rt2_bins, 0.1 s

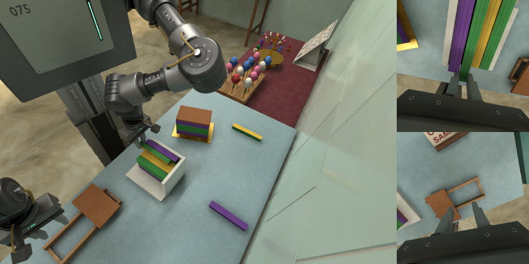R 380 -291 157, 0 0 -100, 0 -100 0, 42. L 269 45 113, 0 0 -100, 22 -98 0, 18. Base. Camera 708 -108 741, -41 45 -79, 69 72 5

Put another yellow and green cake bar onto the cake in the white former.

0 128 128 128 128 128 128 158 131 129 128 128 128 128 220 128 128 128
